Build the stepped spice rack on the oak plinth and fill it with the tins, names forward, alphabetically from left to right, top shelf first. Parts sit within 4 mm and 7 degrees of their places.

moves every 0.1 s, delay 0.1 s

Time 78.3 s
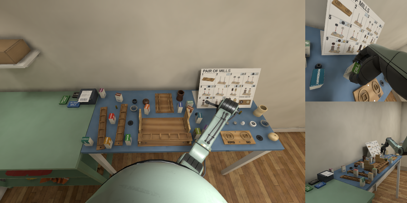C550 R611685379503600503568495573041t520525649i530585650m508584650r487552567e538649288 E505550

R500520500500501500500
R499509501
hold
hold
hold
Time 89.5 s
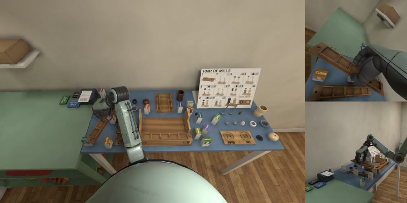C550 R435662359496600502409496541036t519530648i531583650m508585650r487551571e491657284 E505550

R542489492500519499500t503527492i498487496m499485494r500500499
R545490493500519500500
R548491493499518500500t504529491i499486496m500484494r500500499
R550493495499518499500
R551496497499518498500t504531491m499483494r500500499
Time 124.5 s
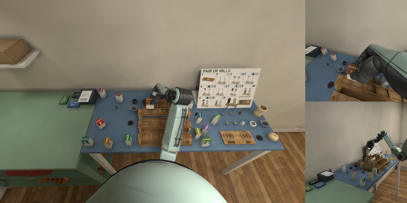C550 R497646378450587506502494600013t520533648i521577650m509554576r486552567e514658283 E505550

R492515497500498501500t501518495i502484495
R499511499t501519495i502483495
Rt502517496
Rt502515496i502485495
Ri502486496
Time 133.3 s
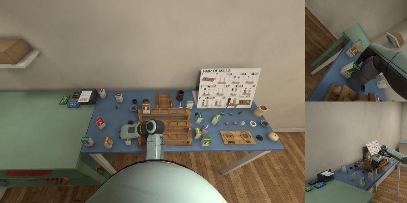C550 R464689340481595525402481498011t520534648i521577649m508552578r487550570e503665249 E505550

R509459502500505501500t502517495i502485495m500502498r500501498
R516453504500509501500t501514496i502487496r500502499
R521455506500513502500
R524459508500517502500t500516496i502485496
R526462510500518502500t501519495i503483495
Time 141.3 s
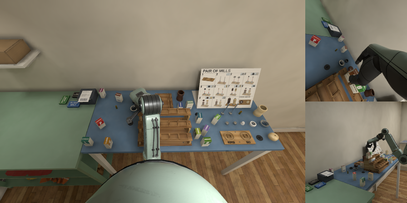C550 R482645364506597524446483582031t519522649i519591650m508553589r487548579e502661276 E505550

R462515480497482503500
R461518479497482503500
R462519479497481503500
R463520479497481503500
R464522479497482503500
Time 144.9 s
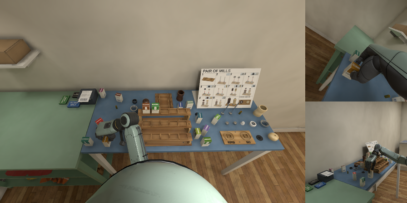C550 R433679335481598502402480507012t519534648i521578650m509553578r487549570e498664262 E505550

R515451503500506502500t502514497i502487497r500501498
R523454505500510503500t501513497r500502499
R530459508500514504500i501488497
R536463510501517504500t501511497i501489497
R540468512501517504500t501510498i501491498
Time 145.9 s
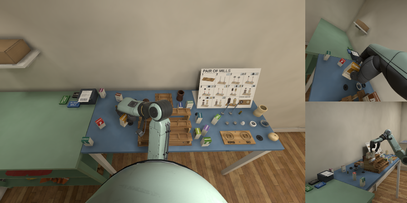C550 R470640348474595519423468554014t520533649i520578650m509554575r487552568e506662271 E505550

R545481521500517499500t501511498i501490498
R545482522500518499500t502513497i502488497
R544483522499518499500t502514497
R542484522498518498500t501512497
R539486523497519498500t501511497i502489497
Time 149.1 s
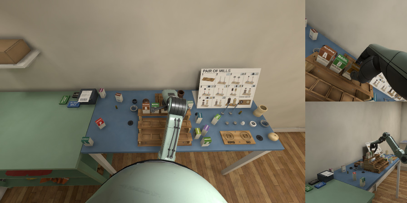C550 R520655376499598519499481598013t520534649i520578650m509554576r487552567e510661273 E505550

R500505500t501506499i501495499m500500501r500499501
Rt501505499m500500502r500499502
Rt500504499i500496499m500499504r500499503
Rt500503499m499499504r500499504
Ri500497499m499499504r500499504
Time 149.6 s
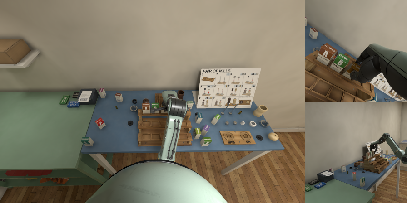C550 R520657376499598519499481598014t520533649i521579651m509553578r487551569e510662272 E505550

Rt500503499m500500502r500499502
Rt500501500i500499500m501500499r500500499
Rt500500501i500500501r500501497
Rt500499500i500501500
Rt500499500
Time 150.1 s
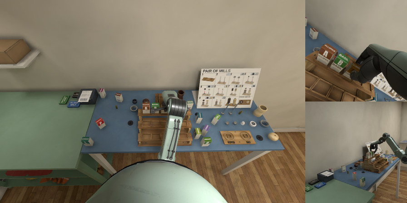C550 R520657376499598519499481598015t519532649i520580651m509552580r487551570e510662272 E505550

Rt500498499i500501499
Rt500497500i499503500
Rt500494500i499506500m499500502r500499503
Rt500492500i499508500m499500506r500498506
Rt500492500i500508500m499500507r500499506
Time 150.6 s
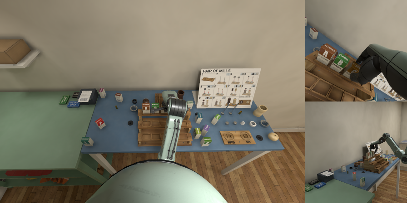C550 R520657376499598519499481598024t519526649i519586650m508552582r487550573e510662272 E505550

Rt500495500i500505500m500500506r500499506
hold
Rm500500503r500499503
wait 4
R500499500
hold
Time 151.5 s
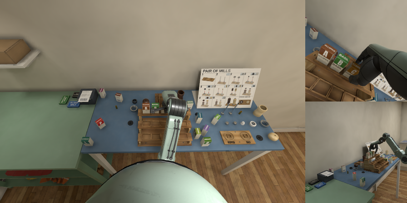C550 R520657376499598519499481598032t519521649i519591650m508552589r487548580e510662271 E505550

R500499500
R500496500
R500485500
R502476499500499500500
R513478498500496497500
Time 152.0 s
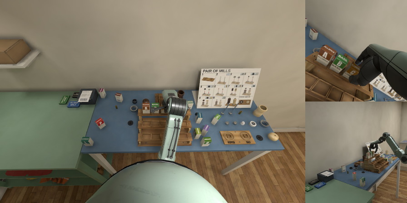C550 R520652376499598519498481598032t519521649i519591650m508552589r487548580e511661276 E505550

R526486496499493494500
R538497495499490493500
R546506495499489492500
R549511495500489492500
R549512496500490492500
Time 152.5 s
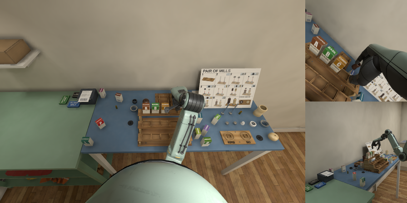C550 R539649374508598519480483596032t519521649i519591650m508552589r487548580e520658279 E505550

R549514498500491492500
R549515499501492493500
R549515500501492493500
R549515500501492493500
R548515501501492493500
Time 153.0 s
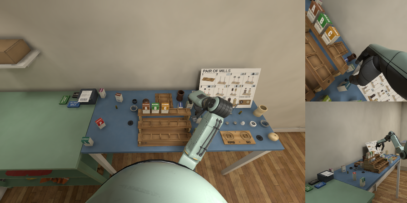C550 R564656373517596522463485592032t519521649i519591650m508552589r487548580e529656279 E505550

R547516502501492493500
R547516503501491492500
R548517504502490492500
R547519505503490491500
R545521505503489490500
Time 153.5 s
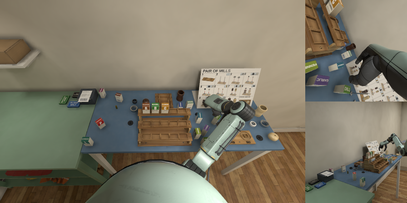C550 R594666375526592530444489582032t519521649i519591650m508552589r487548580e544649283 E505550

R539525506503488491500
R530527505503490492500
R517526503502494494500
R505521501
R499512500
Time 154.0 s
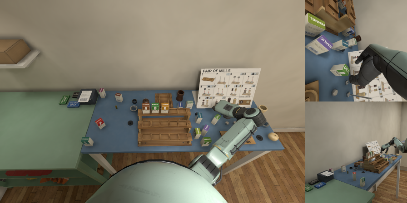C550 R611679378531587539430494571032t519521649i519591650m508552589r487548580e551644285 E505550

R498504500
hold
hold
R500508501t500502500i500496500
R499515501t500506500i500493500
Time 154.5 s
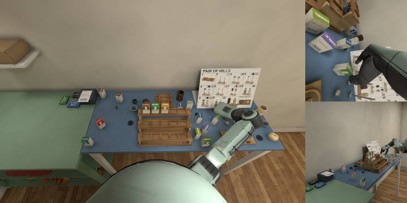C550 R611682378532586539430495571032t519521649i519591650m508552589r487548580e551645284 E505550

R499518501t500509500i500490500
R499516500t500511500
R500512500t500504500i501493500
R500506500t500504500i501495500
R500502500t500500499i500497499
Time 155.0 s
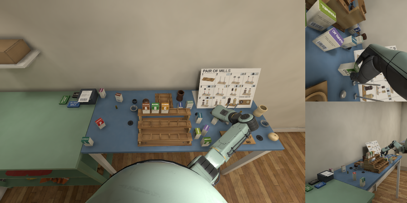C550 R611690379532586539430494571016t519532649i520581651m508552589r487548580e550645284 E505550

Rt501507499i501492498m500500499r500500499
Rt501513497i502486496m500500496r500500496
Rt502519495i503481494
Rt502519495m500500496r500500496
Rt502518495i503483495m500500496r500500497
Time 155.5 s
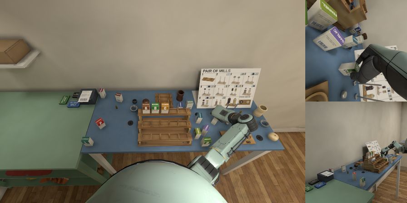C550 R611691379532586539430495571012t520533648i521576650m508552586r487548576e550645284 E505550

R500499500t501516496i502484496m500500496r500500497
R499496500t501515496i502486496m500500496r500500497
R498485500500501500500t501514497m500500496r500501497
R494473500500503500500t501511497i502489497m500500496r500501497
R486467499500507500500t501510498i501491498m500500497r500501497
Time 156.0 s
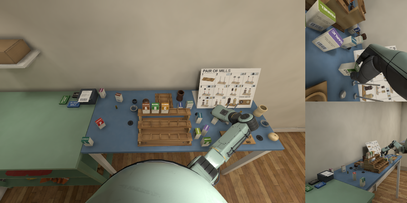C550 R610686379533586538431495572013t519533649i521576650m508553580r487549571e549646284 E505550

R480465499499510500500t501508498i501492498m500501497
R473465499499512500500i501493498r500501498
R467465500500512499500t501507499i501494499m500501499r500502499
R462467500500512499500t501506499
R458469500499512500500t501507498i501493498
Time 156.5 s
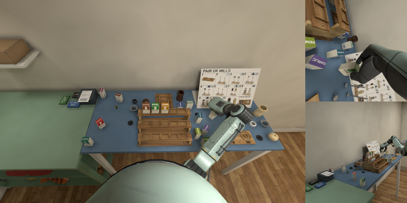C550 R596667378541586530447496585014t520533649i521577650m508554576r487551568e537653281 E505550

R456472500499511500500t500506499i501493498m500500501
R455474500500511500500t500505499i501495499m500500502r500500501
R454477500500510501500t500507499i500494499m500500503r500499502
R453478501500510501500t501509498i501492498m500500501r500500501
R452481501500510500500m500500499r499500500
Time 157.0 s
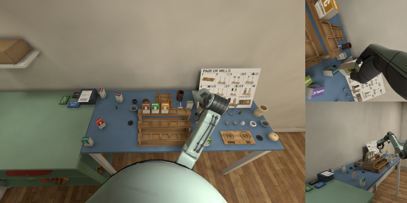C550 R574653377546586521464496593014t520532649i521577650m508554578r487551569e526656281 E505550

R451484501500510500500t500507499i501492498
R450487501500511500500i501493499
R449491502500512500500t500506499i501494499m500500501
R452497503500512500500m500500502r501500501
R457506503500511501500t500504499i500495499m500500503r501499502
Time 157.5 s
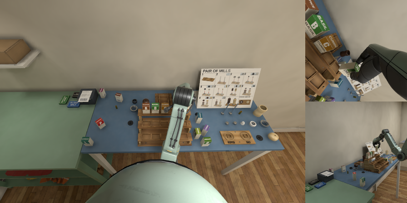C550 R544645377549586511487495599014t519533649i521577651m508553578r486551569e510658284 E505550

R469513502501508501500i500496499m500499504r500499503
R485518501500504500500t500503499i500497499m500499504r500499504
R497515500m500499504r500499504
R501507500m500500503r500499503
R501502500m500500503r500499502
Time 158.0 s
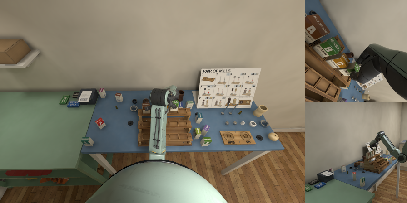C550 R533652377550586506498495600014t519532649i520578650m508552583r487549574e505659280 E505550

Rt501506499i501494499m500500501
Rt501508499i501492498m500501498r500501498
Rm500500496r500501497
Rt500507499i501493498r500500497
Rt500505499i501495499m500500497r500501498
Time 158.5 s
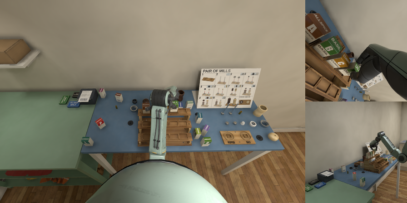C550 R533652377550586506497495600013t519532649i521577650m509553582r486550573e505659280 E505550

R501502500500499502500t500504499i500496499m500501500
R501504500i500497499m500500502r500500501
R501505500t500503499m499500503r500499503
R500505500m499500503r500499503
R500505500t500506499i501494499
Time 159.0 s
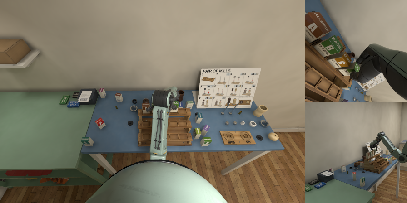C550 R533654377548587506497495600014t519532649i520578650m508552583r486549574e506660279 E505550

R500505500t500510498i501491498m500500499r500500499
R500505500t501512497i502489497m500500496r500501497
R500504500t501510498
Rt501509498i501491498m500500496r500501497
Rm500500497r500501497
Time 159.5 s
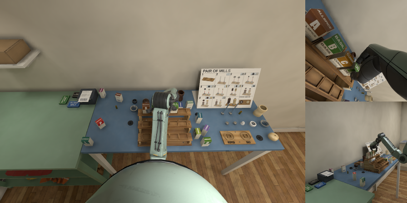C550 R533657377548587506497495600013t519533649i521577650m508553581r486550572e506660277 E505550

Rt501508498i501492498m500501497r500501497
Ri501492498
Rt500504499i500496499
Rt500501500i499500500m500499501r500499501
Rt500499500i500501500
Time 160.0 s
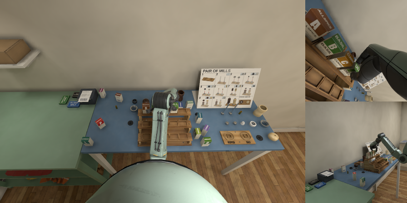C550 R533657377548587506497495600014t519532649i520577650m508554577r486551568e506660277 E505550

hold
Rt500499500i500501500m500500501r500500501
Rt500499500i500501500
Rt500495500i499505500m500500501r500500501
Rt500493500i499508500m500498504r500499505
